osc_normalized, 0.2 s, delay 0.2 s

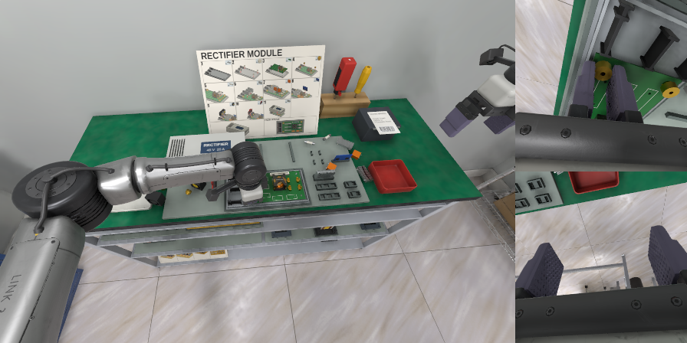R 506 -495 282, 0 0 -100, 0 -100 0, 94. L 496 -6 45, 0 0 -100, 99 16 0, 16. Camera 230 -6 586, 55 -5 -84, -9 -100 0

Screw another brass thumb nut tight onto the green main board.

[0.000, 0.000, 0.000, 0.000, 0.000, 0.000, -1.00, -0.002, -0.002, 0.000, 0.001, -0.001, -0.029, 0.81]
